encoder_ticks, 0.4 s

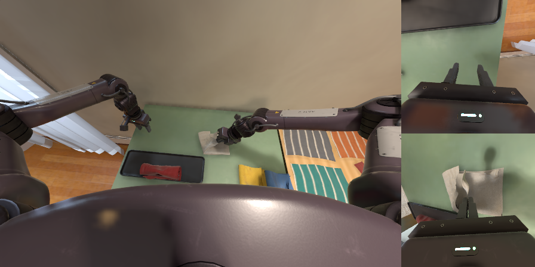R joints 80 45 -121 101 -28 -5 -34, 452 -97 847, 15 44 -89, -8 -89 -45, 2. L joints 77 52 -97 85 -72 -7 107, 500 303 893, 0 0 -100, 27 96 0, 44. Torso joints 814. Base. Head 0 60. Camera 123 1 1508, 49 0 -87, 0 -100 0
2962,2557,674,3201,1735,1995,1665,2,2926,2636,944,3016,1229,1971,3265,44,814,0,0,2048,2048,2733

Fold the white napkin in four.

2942,2579,670,3194,1774,2012,1638,0,2926,2636,944,3016,1228,1971,3266,44,814,0,0,2048,2048,2732
